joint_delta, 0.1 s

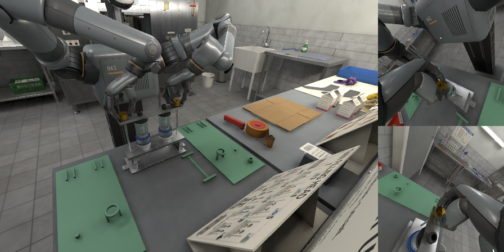R joints 130 53 -106 118 -63 105 -9, 354 -102 241, 6 -3 -100, -9 -100 2, 23, tips 17 28 123, 25 68 125, 6 67 124, -13 40 61. L joints 121 86 -118 121 -30 68 91, 356 108 240, 0 0 -100, 53 85 0, 23, tips 17 -28 123, 25 -67 125, 6 -67 124, -13 -40 61. Torso joints 586. Base. Camera 891 -210 527, -68 49 -55, 56 83 4

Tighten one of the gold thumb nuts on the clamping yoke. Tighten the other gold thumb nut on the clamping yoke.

R483492449430630501697485t501509498i499494499m500497499r500500498 L469388548423505648288485t500490498i499507499m500505499r500500498 T499 B500500500
